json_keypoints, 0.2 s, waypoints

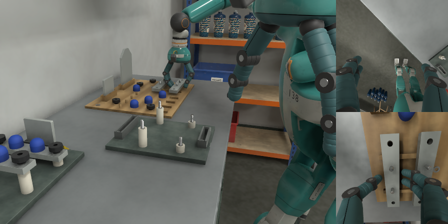R 239 -522 880, -1 0 -100, 76 -65 0, 42, tips 0 -31 146, 12 29 146, -12 29 146. L 508 232 1076, 0 0 -100, 0 -100 0, 126, tips 0 75 145, 12 -74 147, -12 -74 147. Base. Camera 736 435 1180, -40 -84 -36, -91 42 2
{"right": {"points": [240.1, -522.2, 1000.4, 215.8, -502.3, 880.5, 263.0, -542.7, 880.4], "thumb": [0.0, -30.5, 145.6], "index": [11.5, 28.7, 146.1], "middle": [-11.5, 28.8, 146.3]}, "left": {"points": [507.6, 231.8, 1196.0, 507.7, 158.7, 1076.0, 507.5, 304.8, 1075.9], "thumb": [0.0, 75.1, 145.4], "index": [11.5, -74.0, 146.6], "middle": [-11.5, -74.0, 146.5]}, "base": [0.0, 0.0, 0.000]}

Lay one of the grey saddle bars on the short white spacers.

{"right": {"points": [240.1, -522.1, 1000.5, 219.1, -505.1, 880.6, 259.7, -539.8, 880.4], "thumb": [0.0, -25.5, 145.6], "index": [11.5, 24.7, 147.1], "middle": [-11.5, 24.8, 147.3]}, "left": {"points": [507.6, 231.9, 1195.9, 507.7, 158.7, 1076.0, 507.5, 304.8, 1075.9]}, "base": [0.1, -0.1, 0.000]}
